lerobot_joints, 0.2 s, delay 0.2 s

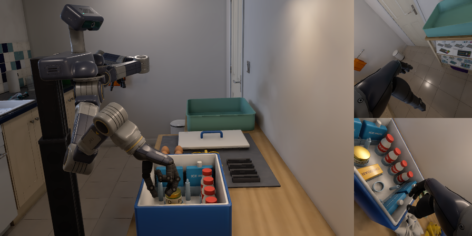R joints 94 57 -28 74 56 -94 -63, 298 -686 199, 2 -28 -96, 99 10 -1, 21, tips 15 29 124, 24 65 125, 6 65 126, -10 41 65, -21 39 59. L joints 41 98 80 99 -62 -101 -90, 162 627 273, 0 0 -100, -71 -71 0, 96, tips 15 12 123, 21 -106 124, 4 -106 125, -13 -107 122, -28 -104 102. Torso joints 640. Base. Camera 236 -1447 612, 14 95 -27, 99 -16 -4
{"right_j1.pos": 93.7, "right_j2.pos": 57.1, "right_j3.pos": -28.2, "right_j4.pos": 73.6, "right_j5.pos": 55.9, "right_j6.pos": -93.6, "right_j7.pos": -62.8, "right_grip.pos": 22, "right_thumb_x.pos": 14.7, "right_thumb_y.pos": 28.8, "right_thumb_z.pos": 124.4, "right_index_x.pos": 23.9, "right_index_y.pos": 64.6, "right_index_z.pos": 125.1, "right_middle_x.pos": 6.2, "right_middle_y.pos": 65.4, "right_middle_z.pos": 125.7, "right_ring_x.pos": -10.3, "right_ring_y.pos": 41.1, "right_ring_z.pos": 64.6, "right_little_x.pos": -21.3, "right_little_y.pos": 39.2, "right_little_z.pos": 59.3, "left_j1.pos": 41.5, "left_j2.pos": 98.0, "left_j3.pos": 79.8, "left_j4.pos": 99.3, "left_j5.pos": -62.2, "left_j6.pos": -101.4, "left_j7.pos": -90.4, "left_grip.pos": 100, "left_thumb_x.pos": 15.1, "left_thumb_y.pos": 12.0, "left_thumb_z.pos": 123.1, "left_index_x.pos": 21.1, "left_index_y.pos": -105.7, "left_index_z.pos": 124.2, "left_middle_x.pos": 4.0, "left_middle_y.pos": -106.2, "left_middle_z.pos": 125.3, "left_ring_x.pos": -12.5, "left_ring_y.pos": -106.9, "left_ring_z.pos": 121.6, "left_little_x.pos": -28.1, "left_little_y.pos": -104.4, "left_little_z.pos": 102.2, "t1.pos": 639.9, "forward.pos": 0.0, "left.pos": 0.0, "turn_left.pos": 0.0}

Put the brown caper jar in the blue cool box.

{"right_j1.pos": 93.7, "right_j2.pos": 57.7, "right_j3.pos": -27.7, "right_j4.pos": 73.5, "right_j5.pos": 56.4, "right_j6.pos": -94.3, "right_j7.pos": -62.4, "right_grip.pos": 22, "right_thumb_x.pos": 14.6, "right_thumb_y.pos": 28.9, "right_thumb_z.pos": 124.4, "right_index_x.pos": 24.3, "right_index_y.pos": 64.9, "right_index_z.pos": 125.2, "right_middle_x.pos": 6.1, "right_middle_y.pos": 65.8, "right_middle_z.pos": 125.6, "right_ring_x.pos": -10.3, "right_ring_y.pos": 40.1, "right_ring_z.pos": 65.6, "right_little_x.pos": -21.5, "right_little_y.pos": 39.3, "right_little_z.pos": 58.6, "left_j1.pos": 41.5, "left_j2.pos": 98.0, "left_j3.pos": 79.8, "left_j4.pos": 99.3, "left_j5.pos": -62.2, "left_j6.pos": -101.4, "left_j7.pos": -90.4, "left_grip.pos": 100, "left_thumb_x.pos": 15.1, "left_thumb_y.pos": 12.0, "left_thumb_z.pos": 123.1, "left_index_x.pos": 21.1, "left_index_y.pos": -105.7, "left_index_z.pos": 124.2, "left_middle_x.pos": 4.0, "left_middle_y.pos": -106.2, "left_middle_z.pos": 125.3, "left_ring_x.pos": -12.5, "left_ring_y.pos": -106.9, "left_ring_z.pos": 121.6, "left_little_x.pos": -28.1, "left_little_y.pos": -104.4, "left_little_z.pos": 102.2, "t1.pos": 639.9, "forward.pos": 0.1, "left.pos": 0.2, "turn_left.pos": 0.0}
